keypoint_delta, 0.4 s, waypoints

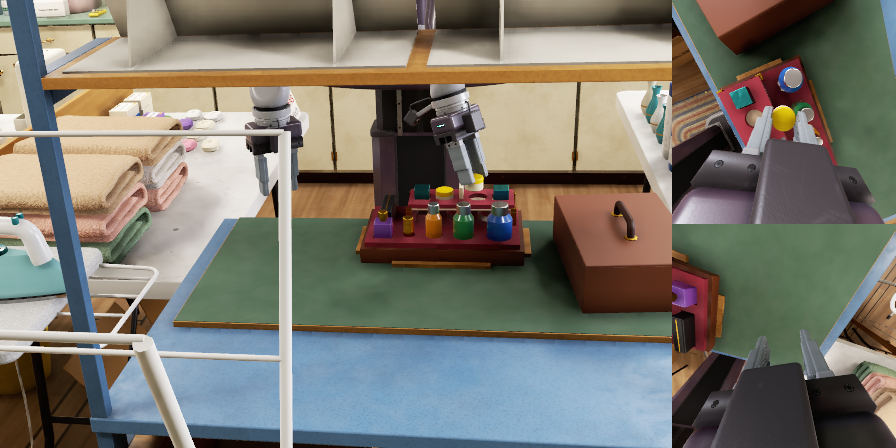R -141 591 1531, 0 100 0, -93 0 -37, 45. L 220 592 1532, 26 94 -24, -66 -1 -75, 33. Base. Camera 750, -2 40 91, 100 6 0

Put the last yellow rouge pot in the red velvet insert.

R500500500500500500500500500 L510526544521498510502497509 B500500500
